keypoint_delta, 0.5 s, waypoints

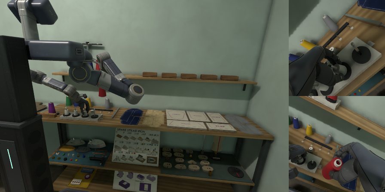R -298 221 1051, -25 97 4, 14 0 99, 31, tips 16 22 124, 24 67 125, 6 69 125, -11 43 56, -22 42 51. L -470 463 1122, 1 100 1, -29 1 -96, 24, tips 15 -26 125, 25 -64 125, 7 -65 126, -10 -43 56, -22 -41 51. Base. Camera 522, 1 27 96, 100 -3 0

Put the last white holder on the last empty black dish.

R502503498502499513498500483t504534488i499485496m499483492r500500500l501500501 L491465526479501483521501514t500511500i499487500m500488500r500502507l500502505 B500500500
